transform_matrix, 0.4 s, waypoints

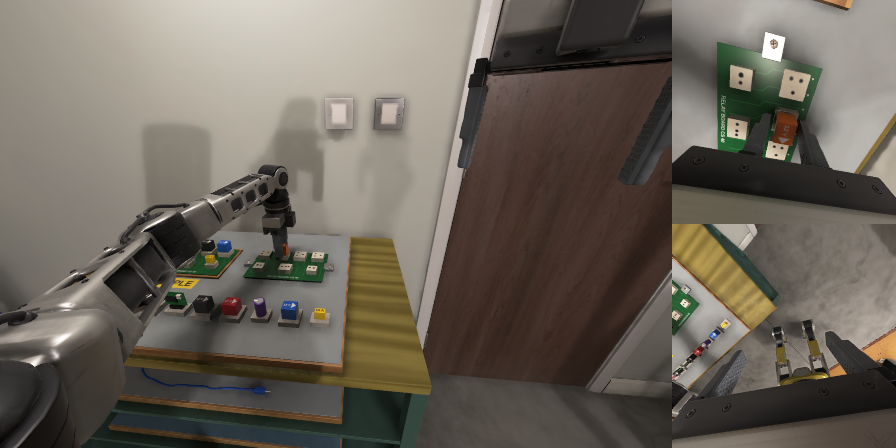R 403 15 368, 0 0 -100, 0 -100 0, 110. L 517 503 58, 0 0 -100, 88 47 0, 37. Base. Camera 117 51 405, 76 50 -42, 55 -83 0
right matrix: 1.000 0.000 0.000 0.403 0.000 -1.000 0.000 0.015 0.000 0.000 -1.000 0.368; gripper: 0.110
left matrix: -0.472 0.882 0.003 0.517 0.882 0.472 -0.003 0.503 -0.004 0.001 -1.000 0.058; gripper: 0.037
base: 0.000 0.000 0.000

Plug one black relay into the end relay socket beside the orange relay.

left matrix: -0.472 0.882 0.003 0.504 0.882 0.472 -0.003 0.507 -0.004 0.001 -1.000 0.091
